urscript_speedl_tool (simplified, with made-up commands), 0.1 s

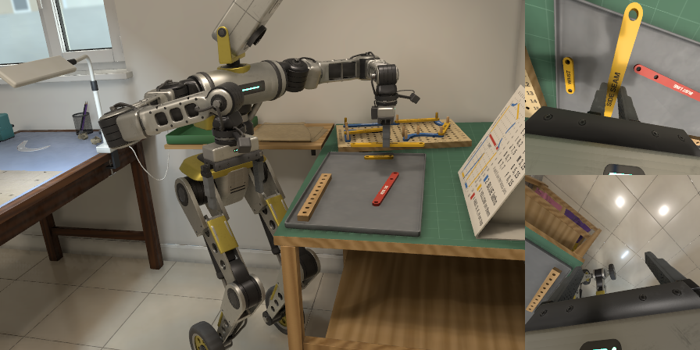R -91 401 989, 0 100 0, -81 0 -59, 110. L 348 470 1496, 0 100 0, -27 0 -96, 20. Base. Camera 564, -3 34 94, 100 9 0

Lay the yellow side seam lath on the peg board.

right: speedl(in_tool([0.000, 0.000, 0.000, 0.00, 0.00, 0.00]), a=5)
right: rq_move(0)
left: speedl(in_tool([-0.021, -0.241, 0.000, 0.00, 0.00, 0.00]), a=5)
left: rq_move(255)
set_base([0.000, 0.000, 0.00])
